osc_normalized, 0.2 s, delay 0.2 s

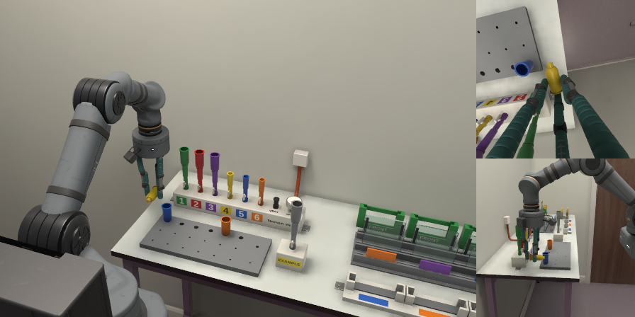R 570 171 895, 1 0 -100, -52 85 0, 31. Base. Camera -390 -394 1641, 82 27 -50, 32 -95 2

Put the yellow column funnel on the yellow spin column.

[-0.099, -0.210, 0.080, -0.001, 0.004, -0.509, 0.73, 0.000, 0.000, 0.000]
